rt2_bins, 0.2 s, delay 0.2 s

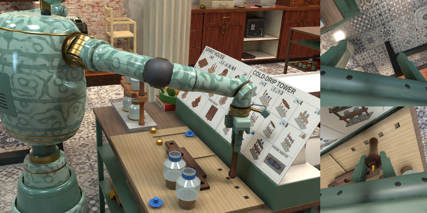R 334 -703 928, 1 1 -100, -68 -74 -1, 28. L 376 398 1063, 0 0 -100, -43 90 0, 110. Base. Camera -682 -1260 1520, 69 62 -37, 68 -74 2

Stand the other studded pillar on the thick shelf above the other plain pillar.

0 128 128 128 128 128 128 212 128 128 128 128 128 128 0 141 155 128
